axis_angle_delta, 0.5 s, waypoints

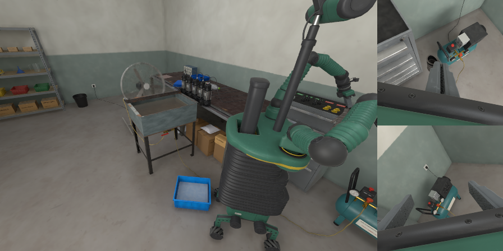R 427 -242 642, 86 10 -50, -6 -95 -30, 110. L 593 356 538, 57 2 -82, 2 -100 0, 4. Base. Camera -348 -954 988, -17 84 -51, 98 21 2

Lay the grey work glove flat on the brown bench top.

right position: 0.0 0.0 0.0
left position: -12.5 12.5 -3.6; rotation: -0.01 -0.02 1.00 18.3; gripper: 0.0
base: 0.0 0.0 0.0
